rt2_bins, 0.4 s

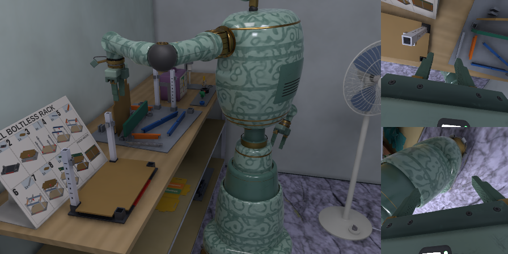R 77 -342 599, 0 49 -87, 1 -87 -49, 110. L 291 535 1088, 4 -2 -100, 51 -86 4, 46. Base. Camera -865 1270 1566, 65 -63 -42, -70 -71 -2

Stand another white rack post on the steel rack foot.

0 128 128 128 128 128 128 0 158 56 127 115 111 124 149 128 128 128
